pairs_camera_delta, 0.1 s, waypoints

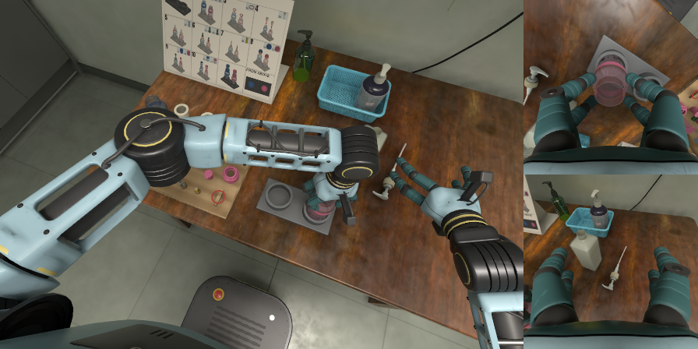R 352 -1 540, 13 -60 79, 99 14 -6, 112, tips 19 -66 131, 19 66 131, -19 66 131, -19 -66 131. L 151 55 608, 1 40 92, -99 14 -5, 38, tips 19 27 131, 19 -27 131, -19 -27 131, -19 27 131. Base. Camera 711, 1 -41 -91

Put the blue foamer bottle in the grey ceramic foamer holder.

R: position x=+0 y=+0 z=+0 thumb thumb_x=+0 thumb_y=+0 thumb_z=+0 index index_x=+0 index_y=+0 index_z=+0 middle middle_x=+0 middle_y=+0 middle_z=+0 ring ring_x=+0 ring_y=+0 ring_z=+0 | L: position x=-2 y=-8 z=-14 rotation rx=+0.8 ry=-0.2 rz=+0.1 grip=+1 thumb thumb_x=+0 thumb_y=+0 thumb_z=+0 index index_x=+0 index_y=-1 index_z=+0 middle middle_x=+0 middle_y=+0 middle_z=+0 ring ring_x=+0 ring_y=+0 ring_z=+0 | base forward=+0 left=+0 turn_left=+0.0
